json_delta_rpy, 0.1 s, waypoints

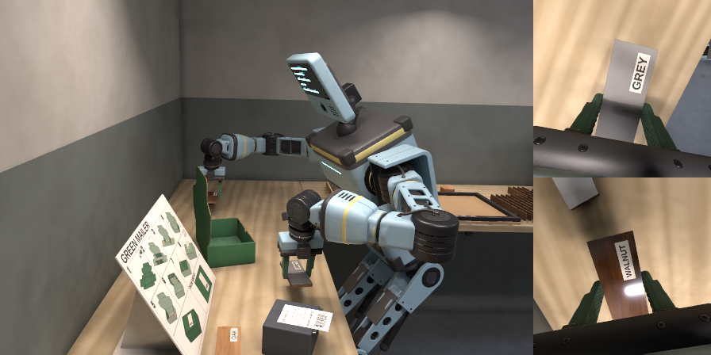R 518 -442 86, -1 -3 -100, -97 24 0, 55. L 381 306 85, -1 -20 -98, -100 5 0, 55. Base. Camera 735 1325 631, -24 -94 -25, -97 24 3

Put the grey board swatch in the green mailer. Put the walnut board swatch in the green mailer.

{"right": {"position": {"x": 0.0, "y": 41.2, "z": 10.0}, "rotation": {"roll": 0.4, "pitch": 0.0, "yaw": 6.8}, "grip": 0.41}, "left": {"position": {"x": 41.2, "y": -41.2, "z": 10.0}, "rotation": {"roll": 0.0, "pitch": -0.4, "yaw": -1.0}, "grip": 0.41}, "base": {"forward": 0.2, "left": -0.4, "turn_left": 0.1}}
